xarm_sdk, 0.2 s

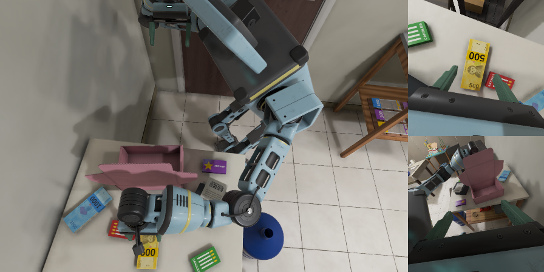R 347 -120 339, 38 78 -50, 89 -46 -5, 110. L 646 403 96, 13 28 -95, 91 -42 1, 81. Base. Camera 506 512 921, -19 -40 -90, -92 40 2
right.set_servo_cartesian([347.3, -120.5, 339.4, -174.8, -60.0, 58.3])
right.set_gripper_position(850)
left.set_servo_cartesian([646.4, 402.8, 95.8, 179.7, -17.9, 65.4])
left.set_gripper_position(626)
base.move(0.0, 0.0, 0.0)

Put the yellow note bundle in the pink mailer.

right.set_servo_cartesian([347.4, -120.5, 339.3, -174.7, -60.0, 58.3])
left.set_servo_cartesian([647.1, 405.6, 86.8, 179.6, -17.9, 65.3])
